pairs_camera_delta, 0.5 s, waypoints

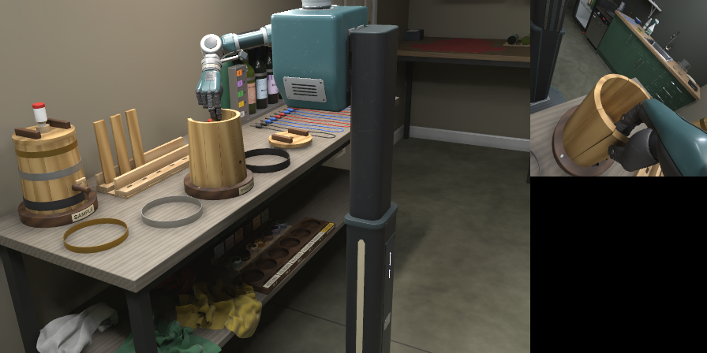R -152 -194 1748, 7 94 33, -9 33 -94, 6, tips 14 34 125, 24 54 126, 6 56 125, -10 42 56, -22 42 51. Base. Camera 676, -4 -93 -37

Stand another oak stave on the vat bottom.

position x=+1 y=-7 z=-2 rotation rx=+0.1 ry=+0.0 rz=-0.1 grip=+7 thumb thumb_x=+0 thumb_y=-4 thumb_z=+0 index index_x=+0 index_y=+4 index_z=+0 middle middle_x=+0 middle_y=+3 middle_z=+0 ring ring_x=+0 ring_y=+0 ring_z=+0 little little_x=+0 little_y=+0 little_z=+0 | base forward=+0 left=+0 turn_left=+0.0
